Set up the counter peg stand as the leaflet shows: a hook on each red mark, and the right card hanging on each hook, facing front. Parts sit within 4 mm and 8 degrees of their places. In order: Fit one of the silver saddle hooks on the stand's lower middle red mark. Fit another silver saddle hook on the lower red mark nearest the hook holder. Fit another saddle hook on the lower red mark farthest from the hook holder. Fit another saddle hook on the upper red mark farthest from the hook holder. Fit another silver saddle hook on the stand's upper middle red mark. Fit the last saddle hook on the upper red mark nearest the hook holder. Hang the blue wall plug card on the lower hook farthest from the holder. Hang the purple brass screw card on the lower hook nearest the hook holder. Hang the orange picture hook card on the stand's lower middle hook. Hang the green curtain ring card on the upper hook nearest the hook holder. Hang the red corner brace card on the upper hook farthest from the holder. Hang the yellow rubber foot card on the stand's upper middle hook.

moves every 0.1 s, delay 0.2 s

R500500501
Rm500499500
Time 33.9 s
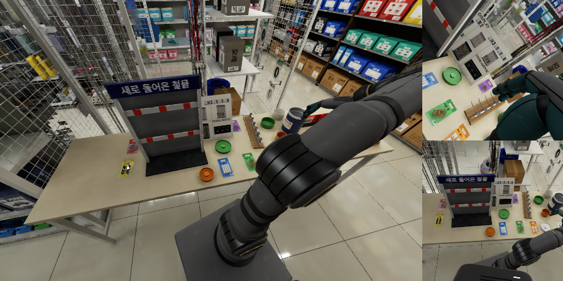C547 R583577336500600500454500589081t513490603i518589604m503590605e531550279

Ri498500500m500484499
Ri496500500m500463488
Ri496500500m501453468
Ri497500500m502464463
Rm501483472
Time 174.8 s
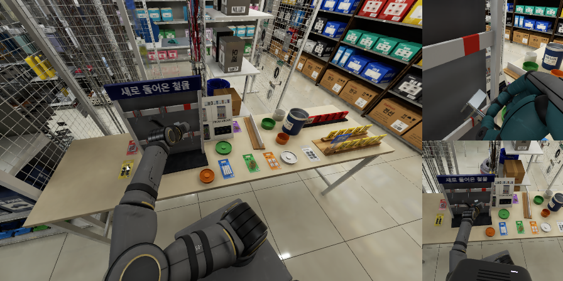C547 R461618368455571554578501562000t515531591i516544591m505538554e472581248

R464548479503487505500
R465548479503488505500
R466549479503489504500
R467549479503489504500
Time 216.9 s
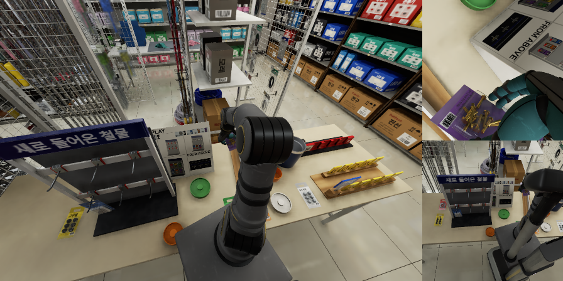C547 R526642380559573536421562504055t512509605i518578607m503576605e525553297

B444536500
B442537501
B441538501
B442538501
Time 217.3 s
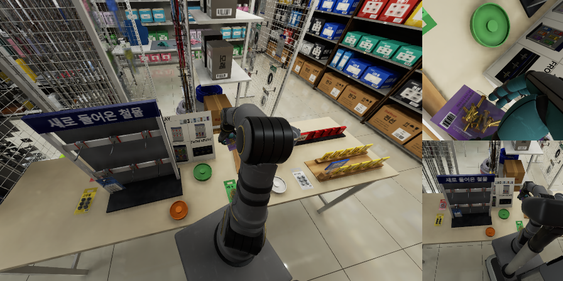C547 R526642380559572536421562504055t512509605i518578607m503576605e525553294

B443537501
B447535501
B451532500
B457528500
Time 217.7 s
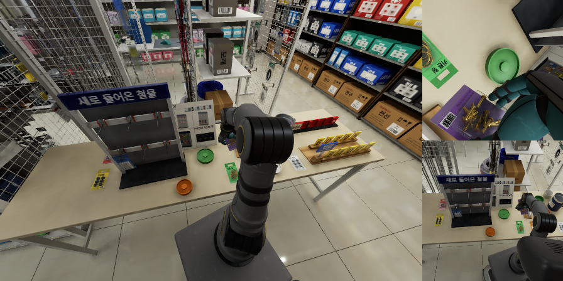C547 R526642381559572536421562504055t512509605i518578607m503576605e525553294

B464523501
B472518501
B481512500
B490507500
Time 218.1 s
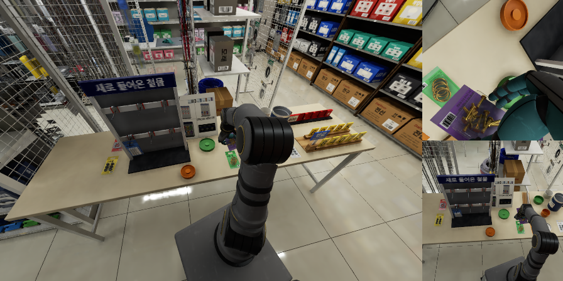C547 R526642381559572537421562504055t512509605i518578607m503576605e525553297

hold
hold
hold
hold
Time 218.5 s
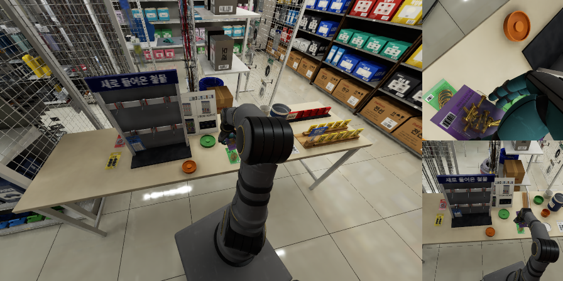C547 R526642381559572536421562504055t512509605i518578607m503576605e525553298

hold
R485508498504498503500
R469516498508496505500
R456524502512494508500
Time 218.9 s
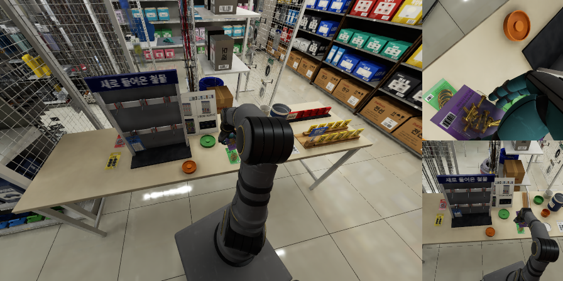C547 R526642380559572536421562504055t512509605i518578607m503576605e525553297

R452528511514492509500
R452530521515491510500
R454529529515490510500
R455527531516489510500
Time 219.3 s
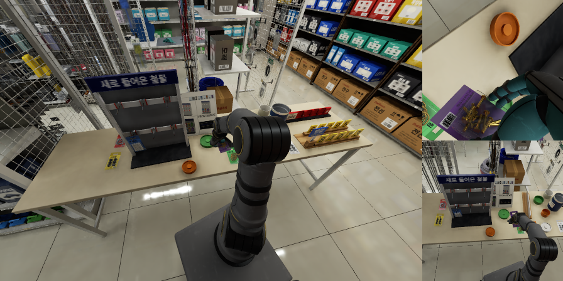C547 R511651383548571551415553506055t512509605i518578607m503576605e524555301

R458526530516489511500
R459522523516488512500
R461518515516488512500
R462513503516488513500
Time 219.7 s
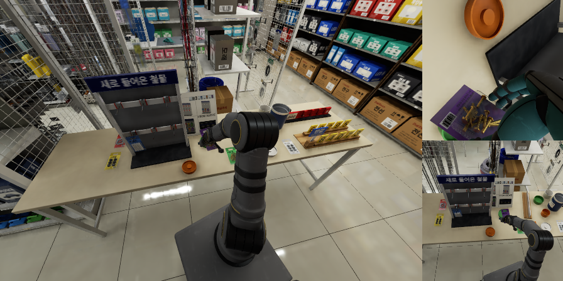C547 R495661394532565569409541504055t512509605i518578607m503576605e526563314

R462509491515488513500
R463504477514488514500
R463500467514488515500
R463498459513489515500
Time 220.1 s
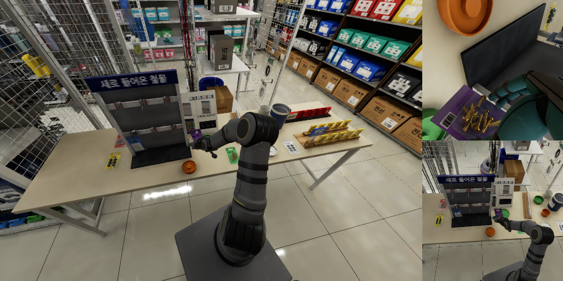C547 R480665394512554584404527496055t512509605i518578607m503576605e532570321

R464496455513489515500e507515511
R466495455512489513500e504516512
R469493460511490512500
R473494475508492510500
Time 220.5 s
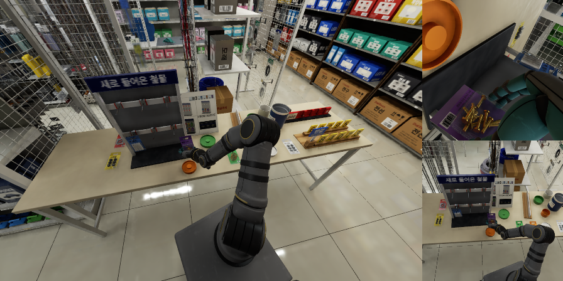C547 R466664380491540591402510486055t512509605i518578607m503576605e535575325

R477495490506494508500
R486498499
R494499501
hold
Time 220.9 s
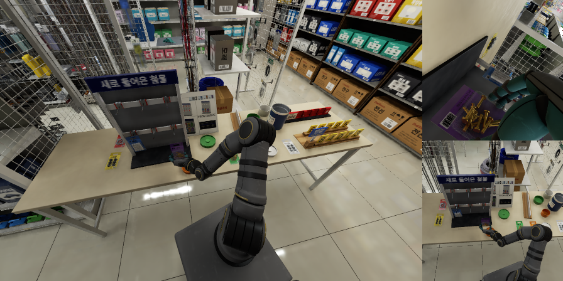C547 R457662372479529593402501478055t512509605i518578607m503576605e534579328

hold
R498499510501500500500
R496499520
R494499529501501500500
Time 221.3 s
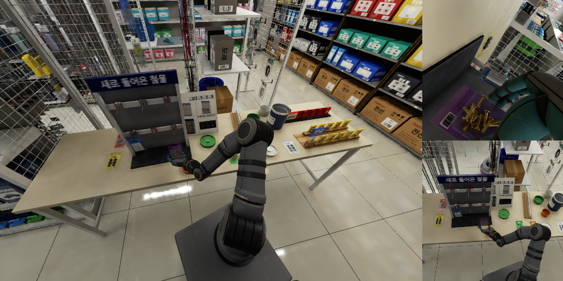C547 R455661372478527594403500477055t512509605i518578607m503576605e533580329

R494499532501501499500e498508505
R495498531
R496498527501501499500
R496499523i499497500m501490499
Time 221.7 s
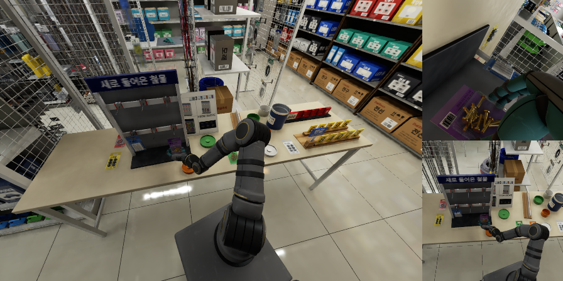C547 R453661382479526594403501478055t512509605i518578607m503576605e532582330

R496500522
R496502524
R497502525
R497502523
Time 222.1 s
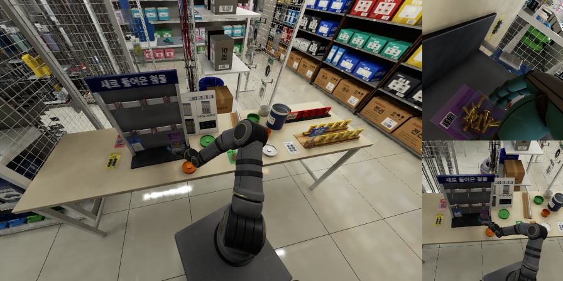C547 R451661392479526594402502478055t512509605i517577607m504576605e531585332

R497502518
R498503511
R499504505
R500503501
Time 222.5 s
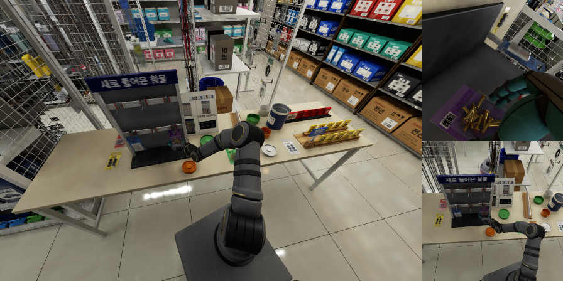C547 R450662398479526594402502478055t512509605i517577607m504576605e530588333

R500501500
hold
R500500500
hold
Rt500509499i500499501m500493500
Rt500503500m500497500
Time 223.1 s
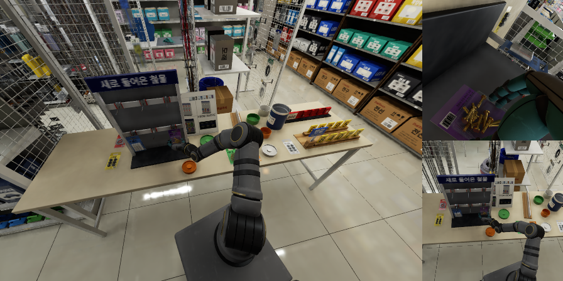C547 R450663399479526594402502478055t512509605i517577607m504576605e530589334

Rt500499500i500500499m500501500
Rt500499500i500501500m500501500
Rt500498500i500502500m500502500
Rt500498500i500503500m500503500
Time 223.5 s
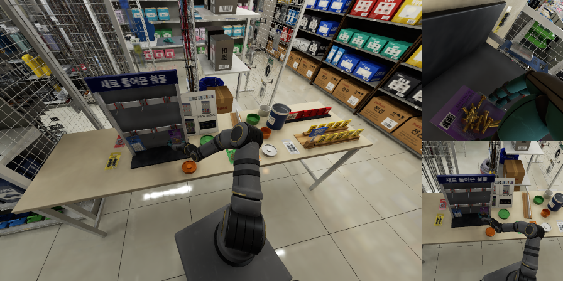C547 R450663399479526594402502478058t512507605i517578607m504578605e530589334

Rt500497500i500502500m500503500
Rt500494500m500502500
R501500499t500493500i500502499
R502500491i501502499
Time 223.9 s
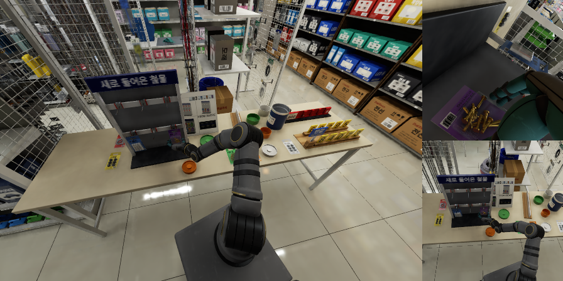C547 R450663399479526594402502478064t512504605i517580607m503581605e530589334

R506499482i501502499e506496497
R514498474500502502500i501503498
R524496473499506504500i500504498
R541492483496513508500i500504498
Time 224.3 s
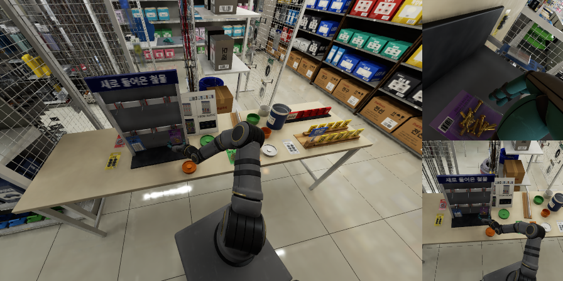C547 R452663394480526595402501479068t512499605i518579607m503581605e532587333

R556488497494520512500i500504498
R567486510493525515500i500504498e533488483
R571485517492527516500i500504498e533490481
R573485521492528517500i500504498e531490480
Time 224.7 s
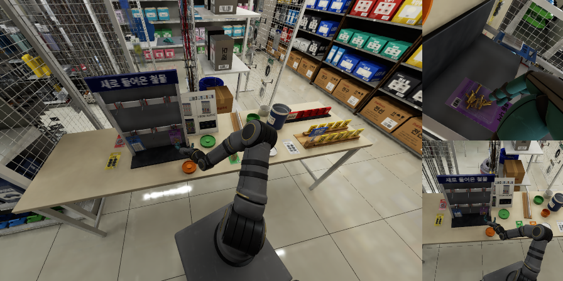C547 R467660390493529595401490496068t512499605i517579607m503581605e537583330

R573485523492528517500i501504498e526488479
R573485523492528517500i501504498e522489479
R573486524492529517500e519488479
R573487523492529516500i500504498e515489480
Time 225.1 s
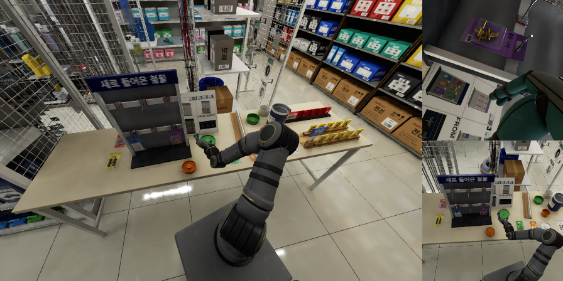C547 R498654398521542588412469536069t512499605i518580607m503581605e551578320

R574487522492529516500e512489480
R574489519492529516500e510490482
R575490517493530517500i500503498e508490483
R576492513493530517500i500503498e505491486
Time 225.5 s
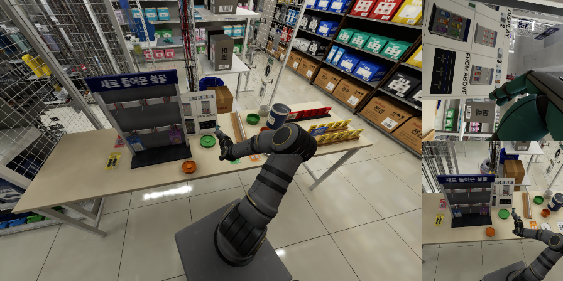C547 R522651405538555574434460564069t512499605i518580607m503581605e555575315

R576494509492530517500i500503498e503492488
R574497504492530516500i500504498e501493491
R569500499492530515500i500504498e499495494
R561503495493529514500
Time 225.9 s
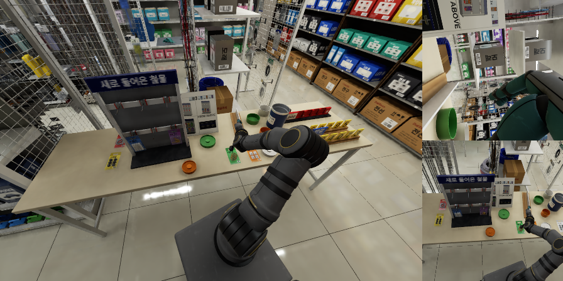C547 R553649408549572548477457587069t512499605i517579607m503581605e557571308

R553505493494528513500
R544508491494528511500
R536510490494528510500e498505508
R527512489495528510500
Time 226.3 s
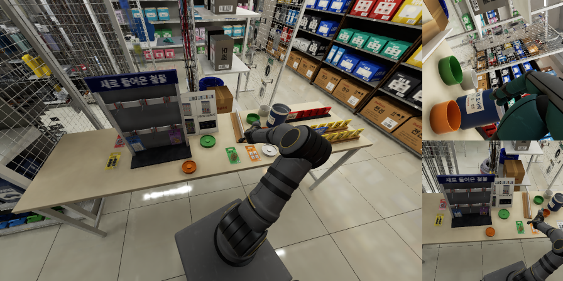C547 R574651405549584524517464592069t512499605i517580607m503581605e556570308

R520513488495529510500
R512515489494531510500
R504516491493533509500
R495518492493534509500
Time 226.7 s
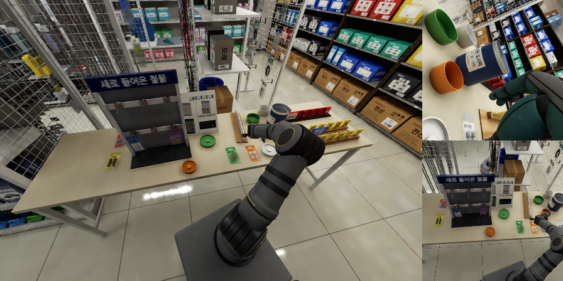C547 R582656400542591502553474581069t512499605i517580607m503581605e556574313

R489519493494534509500
R484521494494533510500e495532527
R481523496494532509500
R480525497494529508500
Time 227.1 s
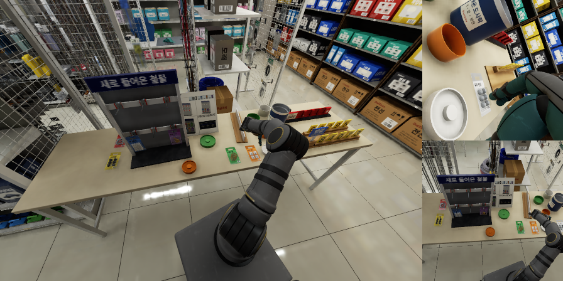C547 R579663397527594480584487553069t512499605i517580607m504581605e554583322

R480526497495525507500
R484527498497518505500
R488526499498512504500
R494518500499506502500
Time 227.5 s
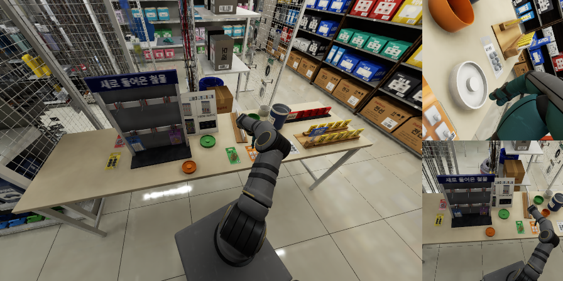C547 R571672395509594468597499523069t512499605i517580607m504581605e550596330

hold
hold
R500500500
hold
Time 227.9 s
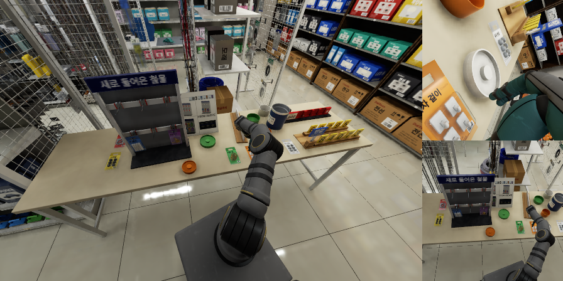C547 R570677395506594466598501518069t512499605i517580607m504581605e549600332

R500501500
R499509500500501500500
R498518500
R498525500500501499500
R498526500
R499522500
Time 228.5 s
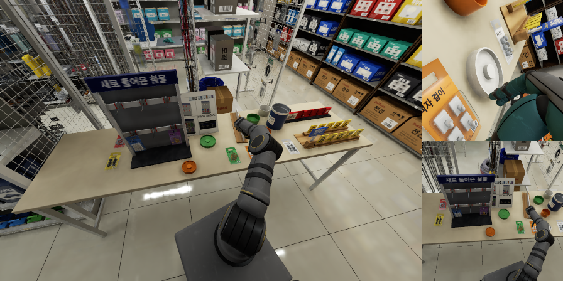C547 R569680395505594467599500517069t512499605i517580607m504581605e548602333

R499517500
R500510500
hold
hold
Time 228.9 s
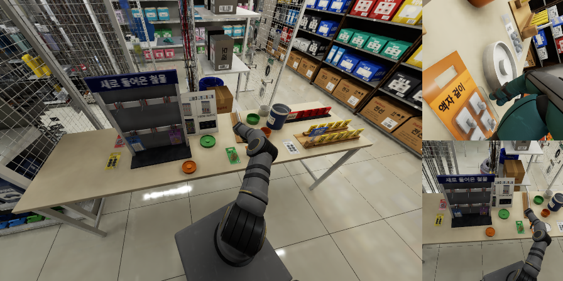C547 R569688395506594466599500517069t512499605i517580607m504581605e547607334

Ri501503498
Ri501504498
Ri501504497
Ri501505496
Ri500499498
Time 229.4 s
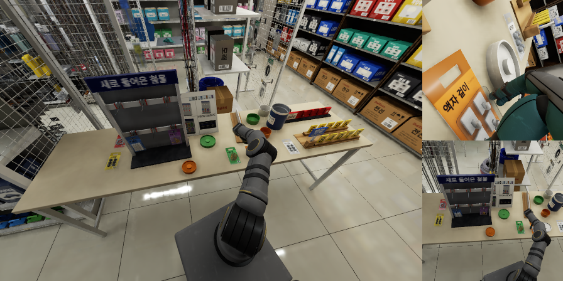C547 R569689395506594467599500517070t512499605i518581607m504581605e547608334

hold
R500499499i499498501
hold
hold
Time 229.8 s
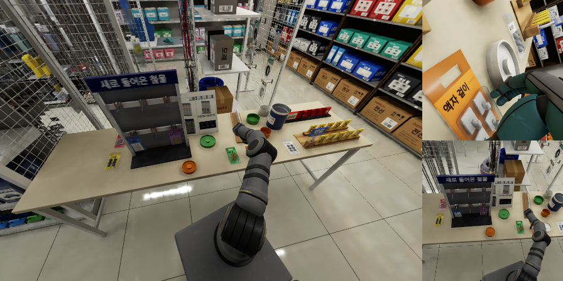C547 R569689395506594467599500517069t512499605i518581605m504581605e547608334

hold
Rt500502500i500496500m500497500
Rt500504500i500494500m500495500
Ri500494500
Rt500504500i500494500m500495500
Rt500504500i500494500m500495500
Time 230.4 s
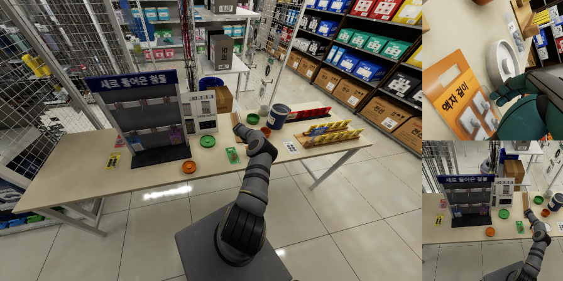C547 R569689395506594467599500517063t512501605i517576605m504577605e547608334

Ri500494500m500495500
Rt500499500i500499500m500495500
Rt500502500i500498500m500499500
Rt501509500i500495500
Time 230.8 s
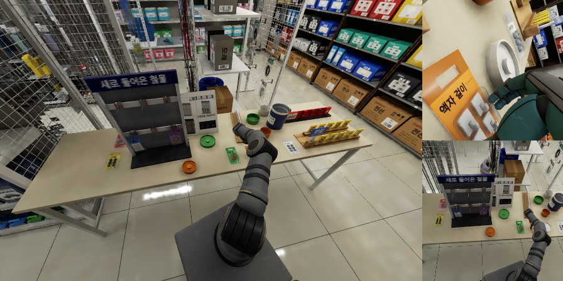C547 R569689395506594467599500517057t512503605i517572605m504572605e547608334

Rt501515500i500492500m500498499
Rt501515500i500491500m500496499
R500498500t500515499i500489499m500495499
R500495500
R500488500
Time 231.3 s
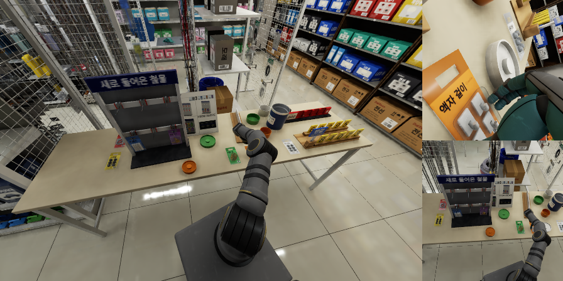C547 R569689395506594467599500517055t513504605i518572605m504572605e547608334

R498480500i500490500
R493470499502500501500
R484464497503501501500
R470462493507502502500
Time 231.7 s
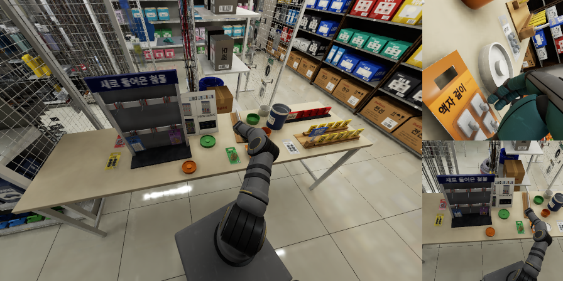C547 R568683395506594467599500517055t512504604i518571605m504572605e548603333

R455464490510502502500
R442469487514503503500
R433474485516503504500e493465486
R429480483517503505500
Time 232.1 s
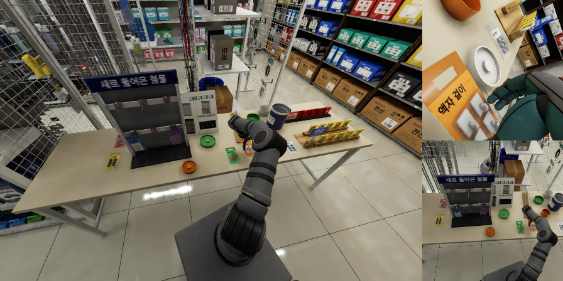C547 R554670392503598479599500515055t512504604i518571605m504572605e547588328

R427483482517503505500
R426486481517503505500
R426489481517503505500
R427491480516503505500e477488499
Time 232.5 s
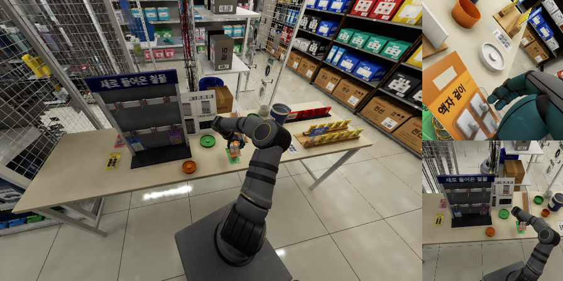C547 R528663387498600501599502511055t512504604i518571605m504572605e543578324

R427493479516503505500t502515500e475492502
R428494479517502505500e471495503
R428495478518501504500e466497505
R429496479519500504500e462501506
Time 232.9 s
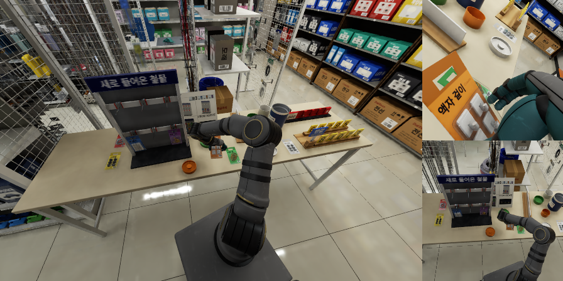C547 R502661380492597522599506509055t513504605i518571605m504572605e533574324

R429497480520500504500e458505507
R428498482523499504500e452510506
R427499483525498504500
R428500486528498504500
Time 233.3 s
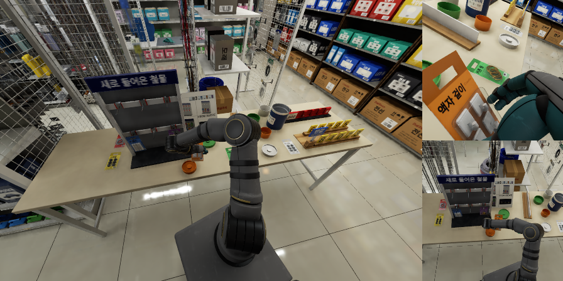C547 R476659373488588546599507511055t513504605i518571605m504572605e518575327

R429501489529497503500
R430502494531497503500
R432502498532496503500
R438502503531497503500
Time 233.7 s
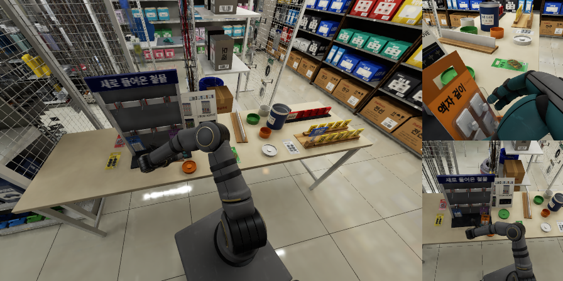C547 R453659370484569570599506516055t513504605i518571605m504572605e502581327

R447502507527497502500
R459502511521497501500
R470501514516498501500
R481500517510498501500
